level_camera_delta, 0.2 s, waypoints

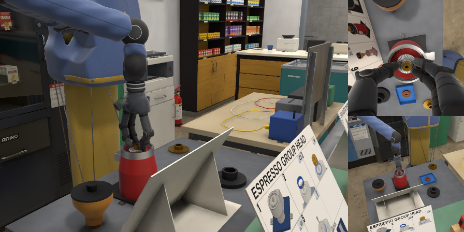R -122 399 1066, 0 100 0, -67 0 74, 33, tips 0 -29 177, 15 27 178, -15 27 178. Base. Camera 588, 0 28 96, 100 0 0

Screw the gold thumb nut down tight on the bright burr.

R501500501500452500499t500500500i500501500m500500500 B500500500
